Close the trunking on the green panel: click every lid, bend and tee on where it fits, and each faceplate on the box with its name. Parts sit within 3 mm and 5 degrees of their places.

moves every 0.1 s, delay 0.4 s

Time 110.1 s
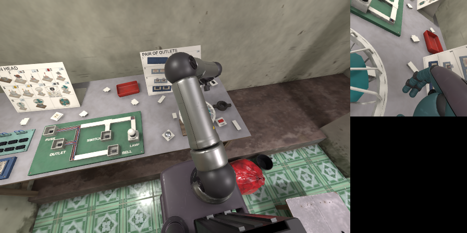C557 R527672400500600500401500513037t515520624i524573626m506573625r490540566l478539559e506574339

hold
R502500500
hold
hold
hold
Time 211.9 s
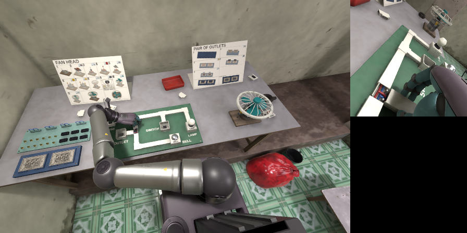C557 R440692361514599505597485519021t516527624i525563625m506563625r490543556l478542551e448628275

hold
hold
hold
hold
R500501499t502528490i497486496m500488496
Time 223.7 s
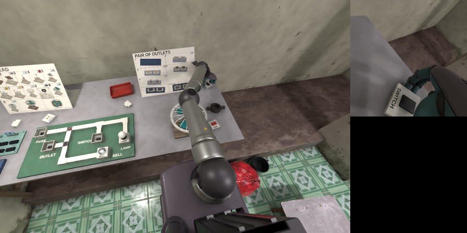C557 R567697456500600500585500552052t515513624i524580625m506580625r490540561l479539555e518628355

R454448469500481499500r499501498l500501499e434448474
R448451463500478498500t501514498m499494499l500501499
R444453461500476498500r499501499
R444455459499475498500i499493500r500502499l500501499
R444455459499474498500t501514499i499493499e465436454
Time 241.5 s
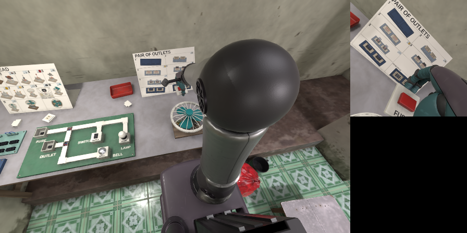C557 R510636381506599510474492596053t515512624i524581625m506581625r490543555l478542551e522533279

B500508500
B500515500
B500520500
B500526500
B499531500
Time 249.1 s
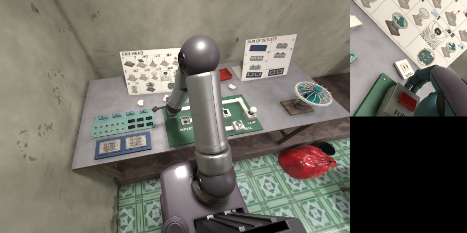C557 R496686387508599512480490597052t515514624i523581626m506581626r490543556l478542551e517556328

hold
hold
hold
R501502500t502537490i499480497m500481495r500500501l500500501
R501504499t505553478i498470493m499472490
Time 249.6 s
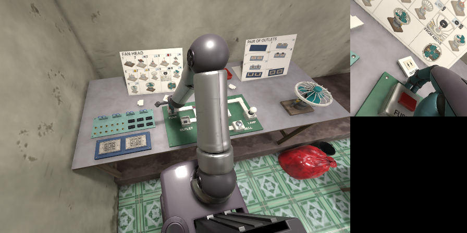C557 R496688388501600500480500598052t515514624i523581626m506581626r490543556l478542551e523556329

R501507499t506556475i498469492m499471489
R501511499t506557474i498468491m499470489
R501515499r500500499l501500499
R501519499t507557474
R501519498
R501516498499500500500
R501509497
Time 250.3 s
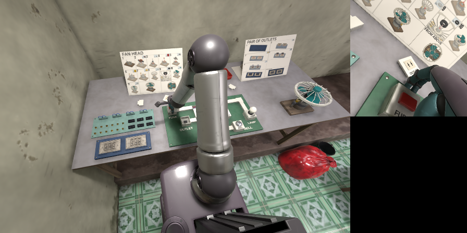C557 R496688389500600501480499598051t515514624i524580625m507580625r490543557l478542552e523557330

R501503497
R501498497
R501495497
R501494497
hold
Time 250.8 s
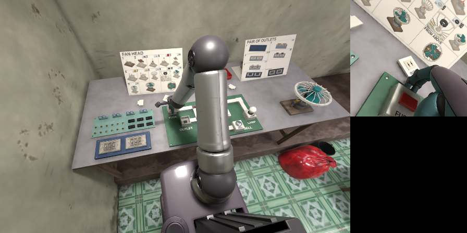C557 R496689390500600502481498598051t514513624i525578625m507579624r490543556l478542551e523558332

hold
hold
R501497498t505546485i497477495m498478493
R501499498t501517498i499492499m499492499
Rt500499500i500501500m500501500
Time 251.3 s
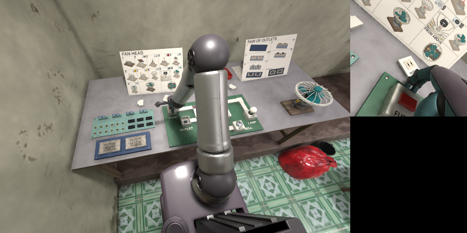C557 R496688388500600501481499598051t514513624i525579625m507580625r490543556l478542551e523556329

Rt500497500i501503500m501503500
Rt500495499i500504500m501504500
Rt501485499i500513500m500513500r500498504l500498504
R501499500t501490500i499514500m499515500r500499503l500499503
R501497500t501496500i499507500m499508500r500498507l501498506
R501490500t500503500i499497500m499497500r500500504l500499503
R501482501500501500500i499494500m500493500r500500504
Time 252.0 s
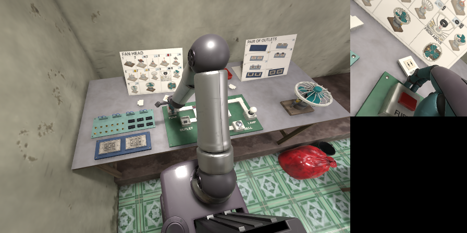C557 R496688388500600501480500598058t514510624i525583625m507584625r490543556l478542551e523556329

R498476512500505500500r500500502l500500502
R495475523500511500500m500498500r500500502
R492481533500516500500
R490489537500519500500r500500502l500500502
R489495540500521500500r500499501
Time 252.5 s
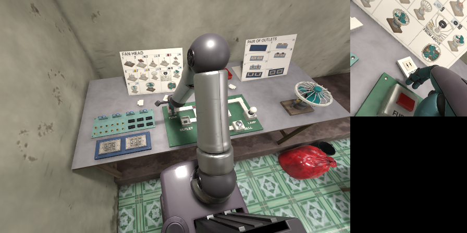C557 R496686388500600500481500598073t515503624i524591626m506592625r490541563l478539556e523555327

R488497542501522500500e396557477
R487497543502522500500e407570480
R488497542502521499500
R491498535502517499500r500500501
R493498526501513499500
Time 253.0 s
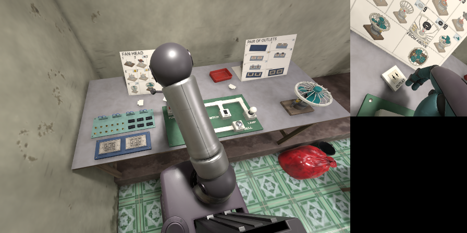C557 R494680400500600498502502600071t515504624i524590625m506590625r490541566l478539559e496558319

R497499515
R499499507501504500500
hold
hold
hold
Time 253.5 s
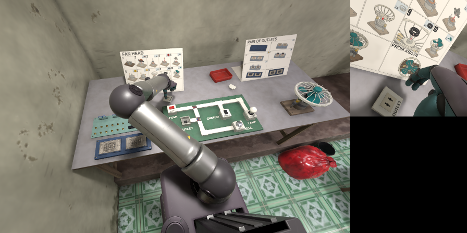C557 R489680416500600499529501596071t515504624i524590625m506590625r490540566l478539559e468584314

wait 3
R502500499
hold
hold
R502499499
hold
hold
R501506500
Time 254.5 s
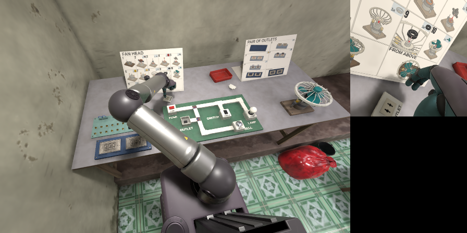C557 R489680418500600500532500595071t515504624i524590625m506590625r490540566l478539559e466587314

R501515501
R501527501
R501534501
R501535500
R501531499500501500500t500507500i500495500m500495500
R501524499
R501516499i500495500m500495500
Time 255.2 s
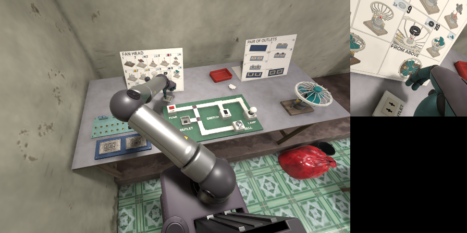C557 R489684418500600500532500595071t515504624i524590625m506590625r490540566l478539559e466589316

R501509499t500506500i500495500m500495500
R501504499i500495500m500495500
Rt500505500i500495500m500495500
Ri500499500m500498500r500500499
Rt501513499i500495499m500495499r500500497l501500498
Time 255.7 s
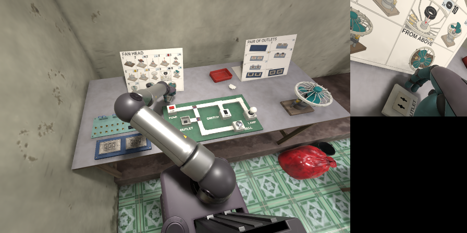C557 R489696418500600500533500595060t515510624i523585625m506585625r490540566l478539559e466596319

Rt501521497i499491499m500491498
Rt502522497i499490499m500490498r500500497l501500497
Rt502523497i499488499m500489498r500500497
Rl501500498
Rr500500497l500500498
R501495499t501520497i499490499m499490498r500500497l500500498
R501486499t501518497i499491499m499491498l500500498
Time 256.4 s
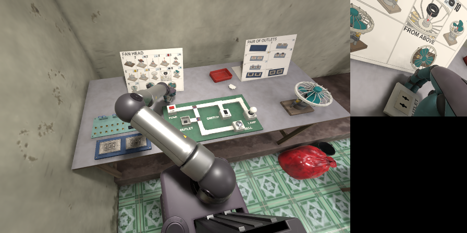C557 R489697418500600500533500595053t515514624i523581625m507582625r490540563l479539557e466597319

R504474493500503500500t501516498r500501497l500501498e493492486
R509461483501509499500i500492500m500492499l500501498e484492471
R515456469501517497500t501515498l500501498
R521458457501525496500i500493500m500493499r499501499
R526464449501530495500t501514498r499501499l500501499
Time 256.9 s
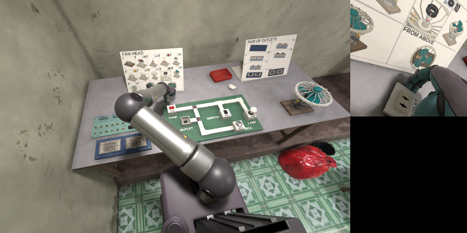C557 R489696418500600500533500595053t515514624i523581625m506582625r491540559l479539554e466596319

R529470446501533494500
R532477444501534494500r500501499l500501499
R535486444500535494500t501513499e482532464
R538494444500535494500r500501499
R539500443499535494500
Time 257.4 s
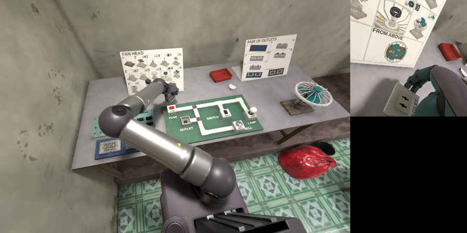C557 R495681406504600500554498584053t515513624i524582626m506582625r490542557l478541552e457596303

R538506443498534494500
R536511444497531494500
R529517453497525495500e496524492
R520521468498516497500e498521497
R512519482499509499500e499515500
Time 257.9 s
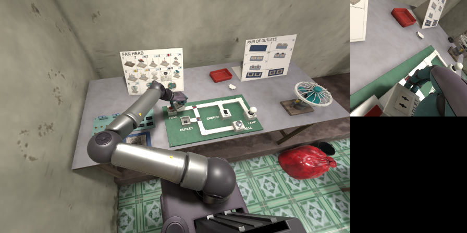C557 R509676384511599497586492550053t515513624i524581626m506581625r490543556l478542551e450607288

R506513492e500508502
Re500504501
hold
hold
R501499499
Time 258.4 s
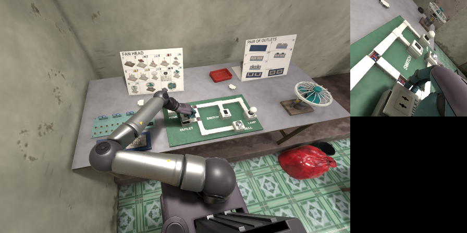C557 R519682367514599491597488521053t515513624i524581626m506581625r490543556l478542551e448615285

Rt501516498i499492499m500492499
R501502499t501522496i499489499m500489498
R500505499t501523496
R500507500500501499500t501524496i499489499
R501506500
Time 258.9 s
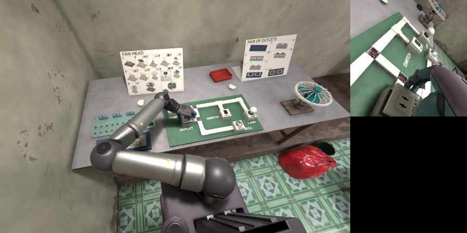C557 R520684366514599491597488519053t515513624i524581626m506581625r490543556l478542551e448616285

R501504500
R500502500
R498501501500500501500
R497501502501500502500
R498501501503500506500
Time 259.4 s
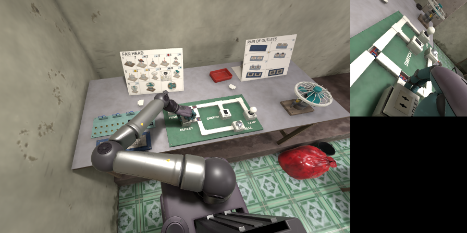C557 R520686366515598490597487519052t515514624i523581626m507581625r490543556l478542551e448617286

R501502499506500509500
R504502497507500511500
R505503496507500510500
R505503497505500507500
Rt503522496i499487498m499487497
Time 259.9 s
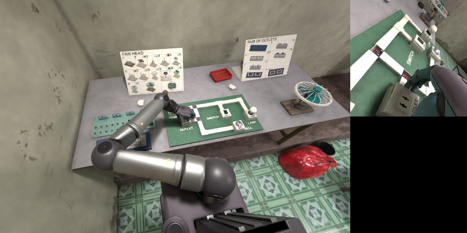C557 R519686367512599492598490518052t514514624i523581626m507582626r490543556l478542551e449617286

R503501498502500502500
hold
hold
R501501499
hold
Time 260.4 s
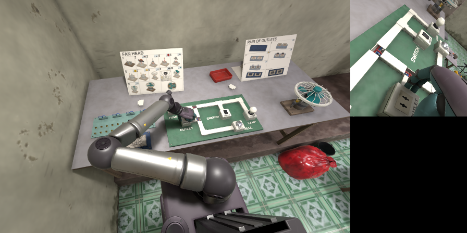C557 R519687367501600499598499518052t514514624i523581625m506581625r490543556l478542551e449610286

hold
R501502499t504538489i499481497m500482495r500500501l500500501
R501504499t506554477i498472493m499473491
R501507499t507557475i498470493m499471490
R502511499t507557474i497469492m499470490
R502516499r500501499l501500499
R502519499e499514502
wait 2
